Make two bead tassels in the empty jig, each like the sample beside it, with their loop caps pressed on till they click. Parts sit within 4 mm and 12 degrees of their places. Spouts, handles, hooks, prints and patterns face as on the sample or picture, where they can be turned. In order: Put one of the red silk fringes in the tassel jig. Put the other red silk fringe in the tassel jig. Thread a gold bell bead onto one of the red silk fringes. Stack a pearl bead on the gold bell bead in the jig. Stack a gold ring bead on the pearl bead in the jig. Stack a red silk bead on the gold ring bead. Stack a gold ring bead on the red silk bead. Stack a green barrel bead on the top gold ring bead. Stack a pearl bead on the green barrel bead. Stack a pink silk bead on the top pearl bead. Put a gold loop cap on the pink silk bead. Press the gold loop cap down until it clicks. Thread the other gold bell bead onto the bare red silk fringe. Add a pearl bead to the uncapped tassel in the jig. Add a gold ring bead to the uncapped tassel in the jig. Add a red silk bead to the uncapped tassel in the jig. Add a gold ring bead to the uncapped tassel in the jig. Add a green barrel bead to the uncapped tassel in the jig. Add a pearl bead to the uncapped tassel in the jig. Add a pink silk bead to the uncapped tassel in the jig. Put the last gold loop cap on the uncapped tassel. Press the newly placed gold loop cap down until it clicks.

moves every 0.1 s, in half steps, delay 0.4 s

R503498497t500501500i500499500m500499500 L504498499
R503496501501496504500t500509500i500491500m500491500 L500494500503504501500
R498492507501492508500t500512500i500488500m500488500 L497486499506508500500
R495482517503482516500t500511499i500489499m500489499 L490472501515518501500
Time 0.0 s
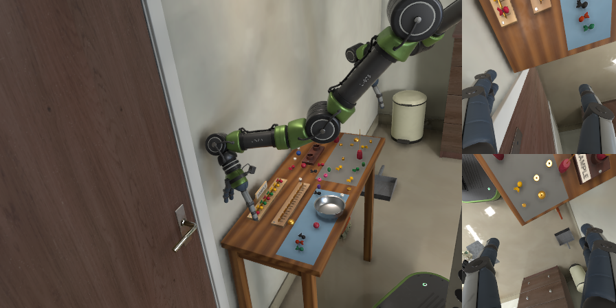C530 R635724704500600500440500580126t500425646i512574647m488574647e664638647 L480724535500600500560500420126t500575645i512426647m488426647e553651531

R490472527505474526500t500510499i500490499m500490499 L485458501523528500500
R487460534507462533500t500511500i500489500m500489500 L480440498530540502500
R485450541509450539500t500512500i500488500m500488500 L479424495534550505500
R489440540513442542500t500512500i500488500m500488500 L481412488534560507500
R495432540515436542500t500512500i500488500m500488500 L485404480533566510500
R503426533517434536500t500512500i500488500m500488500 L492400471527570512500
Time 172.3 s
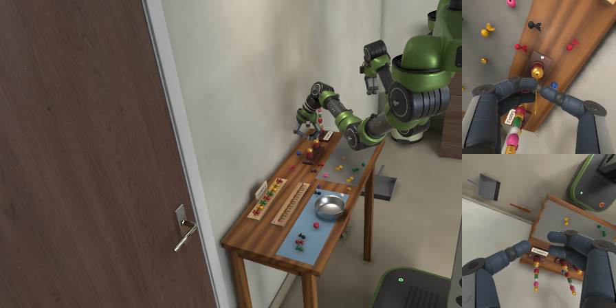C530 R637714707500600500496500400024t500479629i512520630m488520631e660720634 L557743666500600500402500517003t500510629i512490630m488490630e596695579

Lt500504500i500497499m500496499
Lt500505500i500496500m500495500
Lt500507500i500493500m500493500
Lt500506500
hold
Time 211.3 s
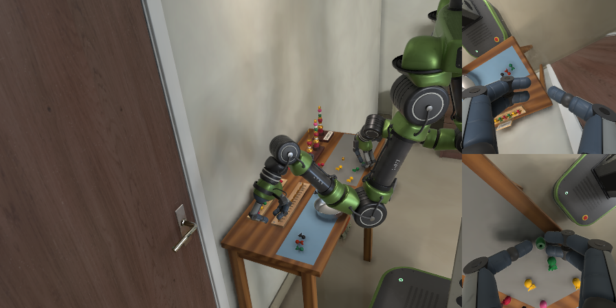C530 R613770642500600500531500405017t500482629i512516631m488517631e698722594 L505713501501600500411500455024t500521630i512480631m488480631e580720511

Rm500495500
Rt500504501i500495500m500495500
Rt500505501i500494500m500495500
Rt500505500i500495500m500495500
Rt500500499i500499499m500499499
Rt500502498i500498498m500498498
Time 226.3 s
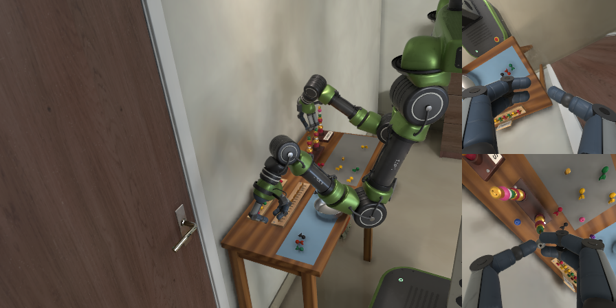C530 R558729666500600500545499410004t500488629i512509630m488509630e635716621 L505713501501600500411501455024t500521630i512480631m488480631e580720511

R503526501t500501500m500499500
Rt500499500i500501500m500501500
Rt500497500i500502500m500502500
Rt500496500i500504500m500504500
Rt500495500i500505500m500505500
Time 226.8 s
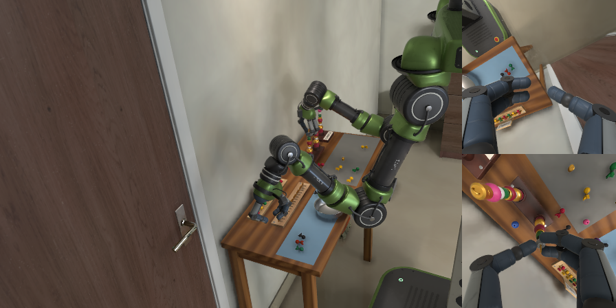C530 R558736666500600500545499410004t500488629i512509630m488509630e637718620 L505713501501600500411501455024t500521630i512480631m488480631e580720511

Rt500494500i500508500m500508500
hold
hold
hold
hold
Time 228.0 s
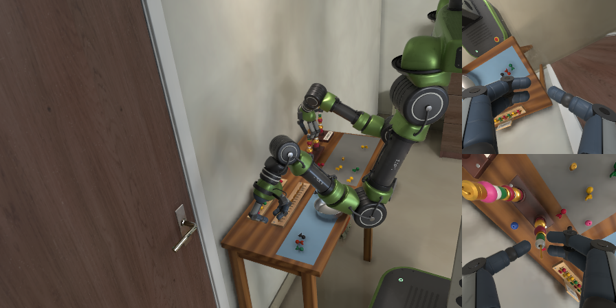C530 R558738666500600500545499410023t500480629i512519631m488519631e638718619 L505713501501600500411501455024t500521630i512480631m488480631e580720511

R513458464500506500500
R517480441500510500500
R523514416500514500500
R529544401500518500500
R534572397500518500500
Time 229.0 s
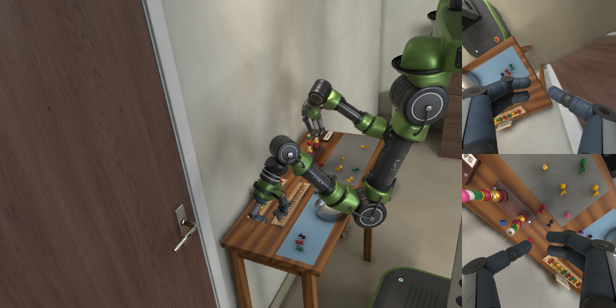C530 R562730651500600500536500407021t500481629i512518631m488518631e639719614 L505713501501600500411501455024t500521630i512480631m488480631e580720511

R520596448500512500500
R513576466
R509548482
hold
hold
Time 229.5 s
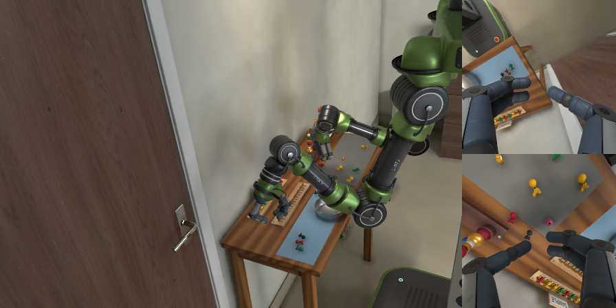C530 R567751634500600500525500403021t500481629i512518631m488518631e653724607 L505713501501600500411501455024t500521630i512480631m488480631e580720511

hold
hold
hold
R503514501
R503528501
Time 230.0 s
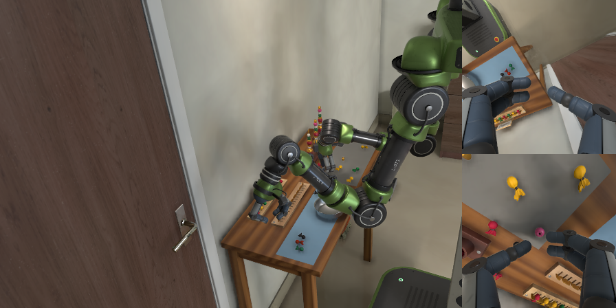C530 R569761630500600500522500402021t500481629i512518631m488518631e657724606 L505713501501600500411501455024t500521630i512480631m488480631e580720511

R503542501
R503546501
R503542501
R503532501
R503524501
R503516501
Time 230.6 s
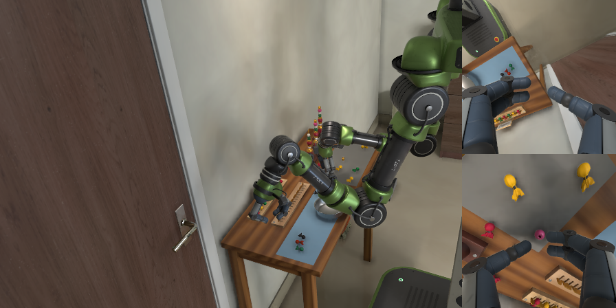C530 R569764630500600500522500402021t500481629i512518631m488518631e657724606 L505713501501600500411501455024t500521630i512480631m488480631e580720511

hold
hold
hold
Rt500503501i500496500m500496500
Rt500504501i500495500m500495500
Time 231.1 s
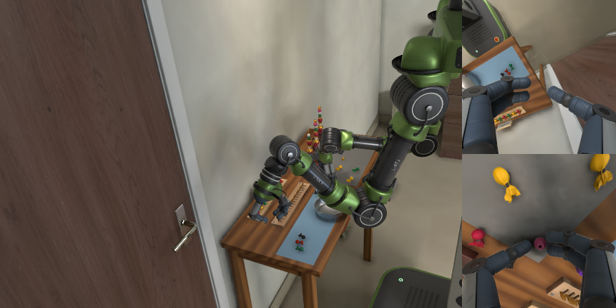C530 R569771630500600500522500402021t500481629i512518631m488518631e658725606 L505713501501600500411501455024t500521630i512480631m488480631e580720511

Rt500504501i500495500m500495500
R504504499t500505500i500495500m500495500
Rt500505500i500495500m500495500
Rt500501500i500499500m500499500
Rt500502499i500499499m500499499
Ri500499498m500499498
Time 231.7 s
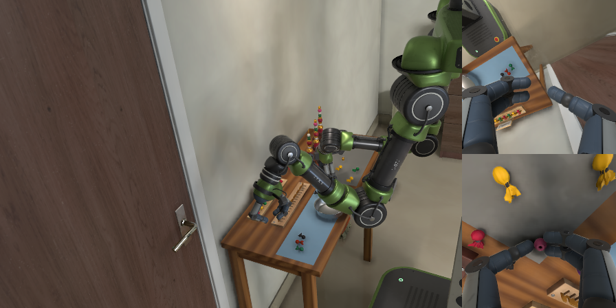C530 R569771630500600500522500402014t500484629i512515631m488515631e659725606 L505713501501600500411501455024t500521630i512480631m488480631e580720511

Rt500502499
hold
hold
R504488499498500501500
R503472501
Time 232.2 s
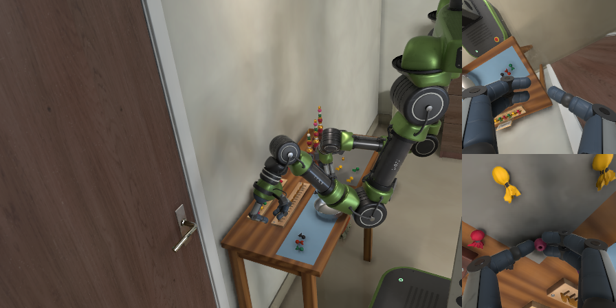C530 R569771630500600500522500402010t500486629i512513631m488513631e659725606 L505713501501600500411501455024t500521630i512480631m488480631e580720511

R500442506
R495416517
R490390533500496500500
R486376550
R481370566499494498500
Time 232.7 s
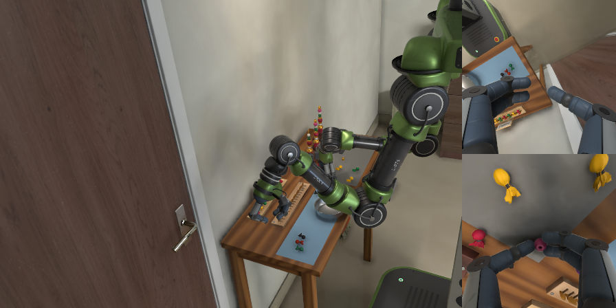C530 R569769630500600500522500402010t500486629i512513630m488513630e659725606 L505713501501600500411501455024t500521630i512480631m488480631e580720511

R476370578499492498500
R474376590500492500500
R472382597500492500500
R471394604500492500500
R471408605500492500500
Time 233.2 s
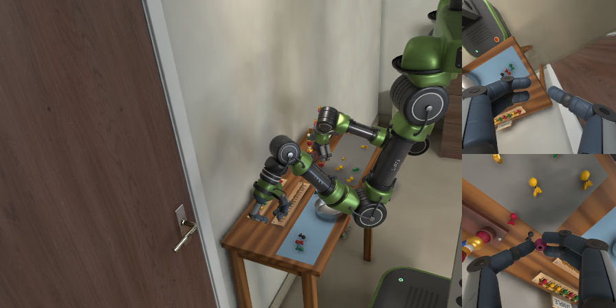C530 R566748638500600499524499403010t500486629i512513630m488513630e652723608 L505713501501600500411501455024t500521630i512480631m488480631e580720511

R475430593
R480452577
R489474548502496499500
hold
hold
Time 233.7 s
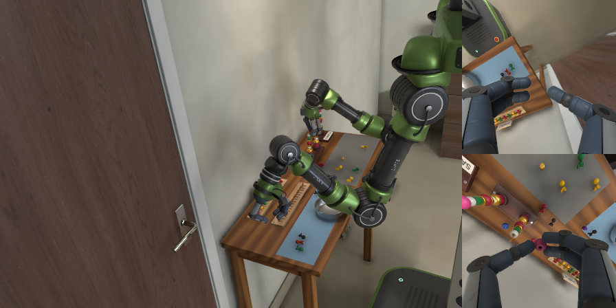C530 R561729654500600499529499404010t500486629i512513630m488513630e636718616 L505713501501600500411501455024t500521630i512480631m488480631e580720511

R501498504501500502500
R503498501
hold
R503500501
R503510503
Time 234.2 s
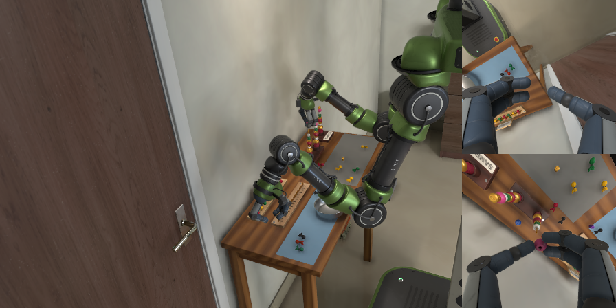C530 R558723664501600499531499405010t500486629i512513630m488513630e630714621 L505713501501600500411501455024t500521630i512480631m488480631e580720511

R503520508
R503526509
R503526509
R505522507
R503518503
R503516501
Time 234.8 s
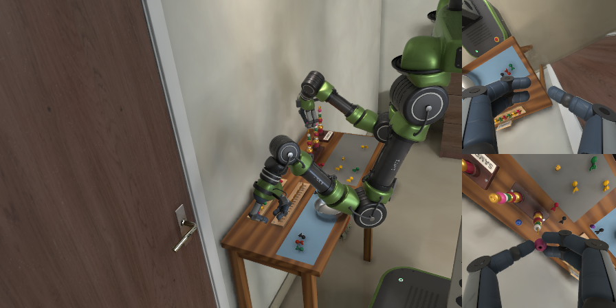C530 R558724665500600499531499405010t500486629i512513630m488513630e631714621 L505713501501600500411501455024t500521630i512480631m488480631e580720511

R503514501
R502520499
R504526499
R504532499
R503532501i500499500m500499500
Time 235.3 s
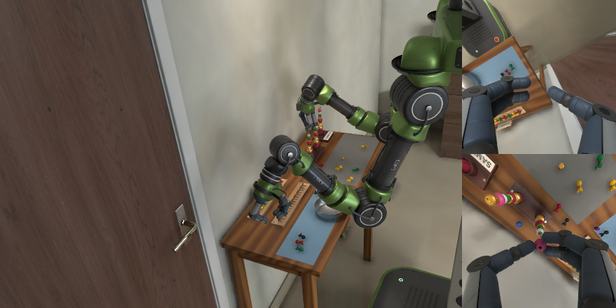C530 R558729666500600499531499405010t500486629i512513630m488513630e633715621 L505713501501600500411501455024t500521630i512480631m488480631e580720511

R503522501t500501500
Rt500499500i500501500m500501500
R502504499t500498500i500502500m500502500
Rt500496500i500504500m500504500
Rt500495500i500505500m500505500
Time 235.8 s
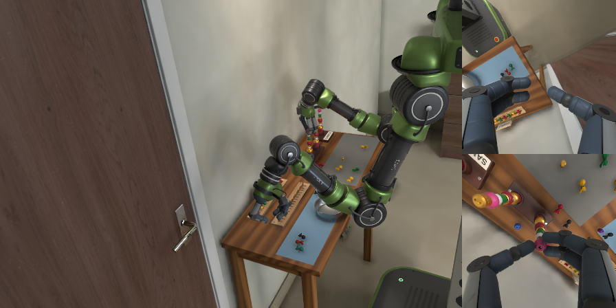C530 R558734666500600499531499405010t500486629i512513630m488513630e635716620 L505713501501600500411501455024t500521630i512480631m488480631e580720511

Rt500494500i500507500m500507500
hold
Rt500497500
hold
hold
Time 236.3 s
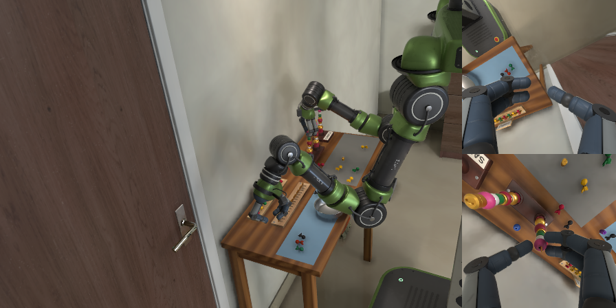C530 R558735666500600499531499405018t500482629i512516631m488517630e635717620 L505713501501600500411501455024t500521630i512480631m488480631e580720511

hold
R503486501 L512504517t500499499i500501499m500501499
R503472501 L523510536500502500500t500497498i500502499m500502499
R503452501 L540518566500504500500t500496500i500504500m500504500
R505438502 L553524592501506502500t500499500i500501500m500501500
R520440508500502500500t500502499i500498499m500498499 L565530613501506502500t500498500i500501500m500502500
R538448518500504500500t500502500i500498500m500498500 L573534623503506501500t500499500m500501500
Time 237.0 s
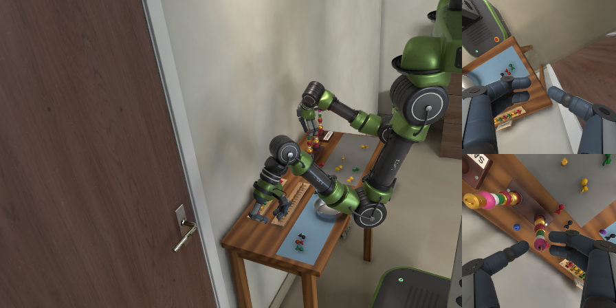C530 R558735666500600499531499405028t500477629i512522631m488522631e635717620 L505714502501600500411500455024t500521630i512480631m488480631e580720511

R569462533500508500500t500502500i500499500m500499500 L575536629502506499500t500498499i500502499m500502499
R595470547500512500500t500502500i500498500m500499500 L577538630502508499500t500499500i500501500m500501500
R617476556500516500500t500500501i500500501 L578538632502508499500t500498500i500502500m500501500
R630478563500518500500i500500501 L578538632502508499500t500500501i500500501
R636480567499518498500t500499500i500501500 L576538632502508499500t500498500i500501500m500502500
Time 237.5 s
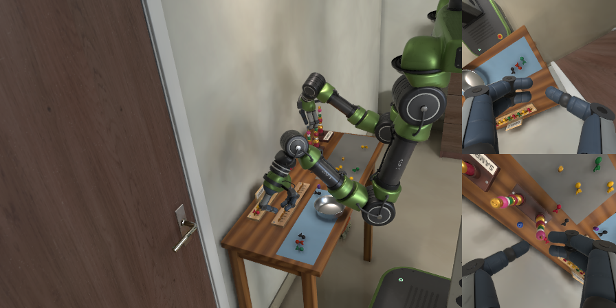C530 R559726667500600499530500405025t500478629i512520630m488521630e633715622 L514718518500600500409500458018t500518629i512483630m488483630e591723515

R638482568499518498500 L575538630502508499500t500501500m500501500
R638482568501516497500 L575540630502508499500t500501500
R638482566502516499500 L575538630503508501500
R638482566502518499500 L575538630
R638482566500518500500 L575538630503506501500
